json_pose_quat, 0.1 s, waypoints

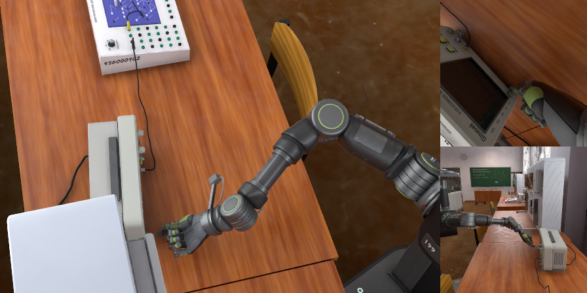R 617 -438 84, 87 -49 0, -4 -7 -100, 0, tips 36 80 89, 31 110 105, 6 46 66, -12 44 65, -26 43 63. Camera 975 199 1575, -35 -42 -84, -81 59 4
{"arm": {"position": [0.617, -0.438, 0.084], "rotation": [0.332, -0.385, 0.594, -0.624], "gripper": 0.000, "thumb": [0.036, 0.080, 0.089], "index": [0.031, 0.110, 0.105], "middle": [0.006, 0.046, 0.066], "ring": [-0.012, 0.044, 0.065], "little": [-0.026, 0.043, 0.063]}}

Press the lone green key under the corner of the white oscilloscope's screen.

{"arm": {"position": [0.618, -0.439, 0.084], "thumb": [0.033, 0.072, 0.089], "index": [0.030, 0.104, 0.107], "middle": [0.006, 0.046, 0.062], "ring": [-0.012, 0.044, 0.058], "little": [-0.026, 0.042, 0.054]}}
